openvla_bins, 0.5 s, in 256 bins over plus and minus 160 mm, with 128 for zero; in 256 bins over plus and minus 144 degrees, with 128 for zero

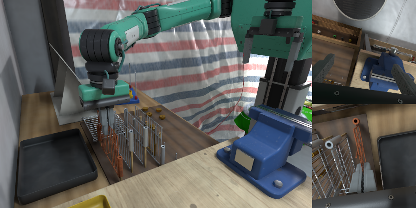R -126 65 521, -2 92 39, -86 18 -48, 2. L 311 -117 566, -2 92 39, 59 32 -74, 110. Base. Camera 387, 2 -92 -39

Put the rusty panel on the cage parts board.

128 136 132 128 128 128 0 128 128 128 128 128 128 255 128 128 128
